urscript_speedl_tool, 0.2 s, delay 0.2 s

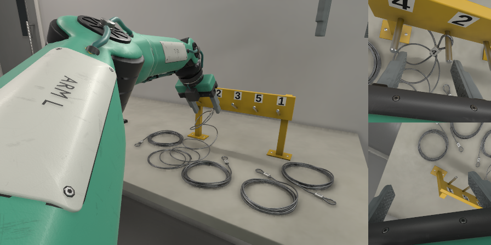R 347 -30 540, 0 100 0, -99 0 -14, 110. L 75 199 725, 39 82 42, 86 -16 -49, 66. Camera 333, 1 32 95, 100 -2 0

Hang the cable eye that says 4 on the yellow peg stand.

speedl(in_tool([0.002, 0.002, -0.001, 0.00, 0.00, 0.00]), a=5) # right
rq_move(0) # right
speedl(in_tool([-0.032, 0.019, -0.191, 0.00, 0.00, 0.00]), a=5) # left
rq_move(102) # left
